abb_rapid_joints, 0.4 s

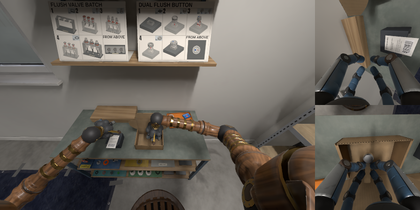R joints 41 54 -100 115 44 -89 39, 579 -34 124, 19 8 -98, 80 57 20, 21, tips 0 -20 177, 21 3 177, 3 21 177, -20 -3 177. L joints 84 52 -108 135 15 -81 82, 626 309 234, 68 9 -73, -60 -51 -62, 32, tips 0 26 179, 25 0 178, 0 -26 179, -26 0 179. Torso joints 448. Base. Camera 118 -9 916, 71 -9 -69, -13 -99 0
T_ROB_R: MoveAbsJ [41.3,54.2,-99.8,114.6,44.1,-89.0,38.8], vmax, fine, tool0;
T_ROB_R: g_MoveTo 21.5;
T_ROB_R: Set_thumb [0.0,-20.3,177.2];
T_ROB_R: Set_index [21.1,3.0,177.2];
T_ROB_R: Set_middle [3.4,20.8,177.1];
T_ROB_R: Set_ring [-20.1,-3.3,176.8];
T_ROB_L: MoveAbsJ [84.5,51.9,-108.1,134.9,14.6,-81.2,81.7], vmax, fine, tool0;
T_ROB_L: g_MoveTo 31.8;
T_ROB_L: Set_thumb [0.0,25.6,178.9];
T_ROB_L: Set_index [25.5,0.0,178.4];
T_ROB_L: Set_middle [0.0,-25.8,178.8];
T_ROB_L: Set_ring [-25.7,0.0,178.8];
Set_torso [447.7];
Set_base [0.0,0.0,0.0];

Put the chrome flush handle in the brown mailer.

T_ROB_R: MoveAbsJ [39.1,54.7,-98.6,110.4,48.0,-90.0,36.1], vmax, fine, tool0;
T_ROB_R: g_MoveTo 6.5;
T_ROB_R: Set_thumb [2.0,-11.4,173.1];
T_ROB_R: Set_index [7.1,-9.7,169.2];
T_ROB_R: Set_middle [-9.3,7.8,170.1];
T_ROB_R: Set_ring [-8.0,9.0,169.8];
T_ROB_L: MoveAbsJ [84.4,51.9,-108.0,134.8,14.6,-81.1,81.7], vmax, fine, tool0;
T_ROB_L: g_MoveTo 31.9;
T_ROB_L: Set_thumb [0.0,25.8,178.9];
T_ROB_L: Set_index [25.8,0.0,178.6];
T_ROB_L: Set_middle [0.0,-26.2,178.4];
T_ROB_L: Set_ring [-26.0,0.0,178.4];
Set_base [-0.1,0.2,0.0];
